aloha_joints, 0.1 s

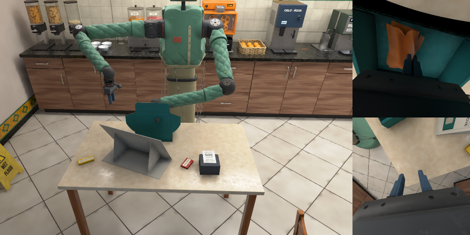R joints 91 85 -112 123 77 -72 -39, 544 -509 263, 0 0 -100, 98 -20 0, 36. L joints 61 10 -99 92 60 -79 87, 594 -193 57, -1 0 -100, -2 -100 0, 3. Torso joints 904. Base. Camera 2132 -44 1136, -84 0 -54, -1 100 1
[1.058, 0.169, -1.721, 1.612, 1.043, -1.374, 1.512, 0.02, 1.580, 1.488, -1.960, 2.151, 1.347, -1.251, -0.673, 0.33, 0.904, 0.000, 0.000, 0.000]

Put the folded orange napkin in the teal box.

[1.036, 0.119, -1.723, 1.547, 1.028, -1.361, 1.505, 0.00, 1.580, 1.488, -1.960, 2.152, 1.347, -1.251, -0.673, 0.33, 0.904, 0.000, 0.000, 0.000]
